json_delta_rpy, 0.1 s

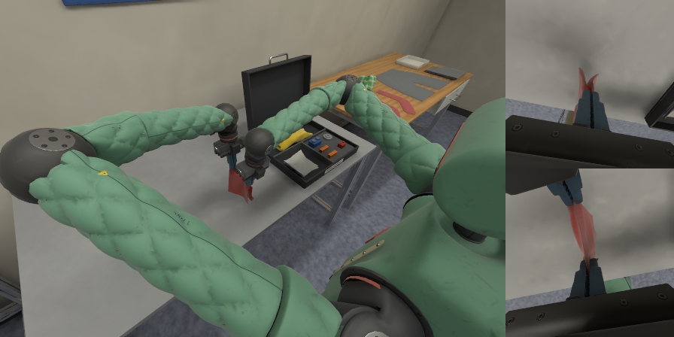R 576 40 161, 17 0 -98, 0 -100 0, 3. L 679 40 165, -17 0 -99, 1 -100 0, 2. Base. Camera 144 409 772, 54 -48 -69, -63 -77 4

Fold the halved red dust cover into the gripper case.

{"right": {"position": {"x": -1.0, "y": -10.3, "z": 3.7}, "grip": 0.00}, "left": {"position": {"x": -0.5, "y": -10.2, "z": 3.3}, "grip": 0.00}}
